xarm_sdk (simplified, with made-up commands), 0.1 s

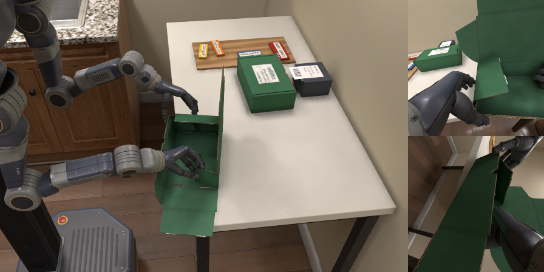R 526 -164 40, 71 -31 -64, 43 90 4, 0, tips 10 40 124, 22 52 126, 4 53 124, -13 53 122, -28 50 109. L 498 62 71, 15 -48 -86, -98 -18 -7, 85, tips 15 3 125, 19 -99 126, 4 -96 125, -12 -97 121, -27 -96 107. Base. Camera 456 -930 973, 9 70 -71, 99 -12 0
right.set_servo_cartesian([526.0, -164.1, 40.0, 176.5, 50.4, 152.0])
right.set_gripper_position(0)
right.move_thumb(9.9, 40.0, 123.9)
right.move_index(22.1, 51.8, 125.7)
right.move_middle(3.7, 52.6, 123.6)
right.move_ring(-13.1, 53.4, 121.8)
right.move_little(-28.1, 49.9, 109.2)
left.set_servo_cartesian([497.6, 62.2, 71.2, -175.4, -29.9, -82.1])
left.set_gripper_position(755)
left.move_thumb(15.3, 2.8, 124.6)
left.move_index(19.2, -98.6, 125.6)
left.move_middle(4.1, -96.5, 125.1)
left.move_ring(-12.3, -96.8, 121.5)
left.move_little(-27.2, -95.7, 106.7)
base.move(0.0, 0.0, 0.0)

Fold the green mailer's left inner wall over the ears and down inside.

right.set_servo_cartesian([524.8, -163.7, 33.3, 177.0, 49.7, 152.6])
right.move_thumb(17.0, 69.3, 110.8)
right.move_index(19.0, 32.2, 116.2)
right.move_middle(4.8, 45.2, 120.1)
right.move_ring(-12.7, 51.3, 121.3)
right.move_little(-27.9, 49.8, 109.2)
left.set_servo_cartesian([500.5, 62.1, 70.6, -175.5, -29.9, -82.3])
left.set_gripper_position(664)
left.move_thumb(15.3, 3.8, 124.6)
left.move_index(21.2, -87.6, 125.6)
left.move_middle(4.1, -91.4, 125.1)
left.move_ring(-12.3, -91.8, 121.5)
left.move_little(-27.2, -92.6, 107.7)
